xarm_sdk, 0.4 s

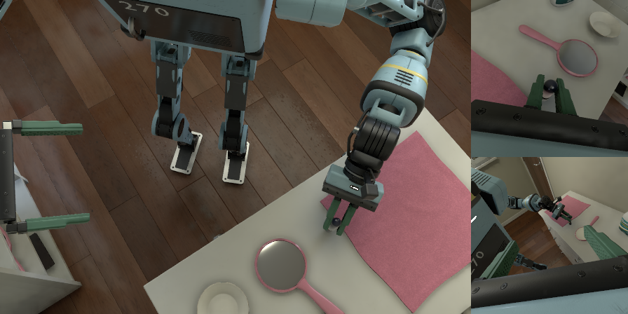R 469 -18 426, -37 84 -40, 93 35 -13, 110. L 386 395 67, 74 -15 -66, -21 -98 -1, 19. Camera 595 221 976, -33 -6 -94, -21 98 1
right.set_servo_cartesian([469.1, -18.2, 425.9, -161.6, -65.0, 93.6])
right.set_gripper_position(850)
left.set_servo_cartesian([386.0, 395.0, 66.5, -179.2, -48.8, -12.6])
left.set_gripper_position(146)

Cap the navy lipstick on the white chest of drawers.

right.set_servo_cartesian([469.2, -18.4, 425.9, -161.6, -65.0, 93.6])
left.set_servo_cartesian([386.2, 395.8, 55.6, -179.3, -48.7, -12.5])
left.set_gripper_position(0)
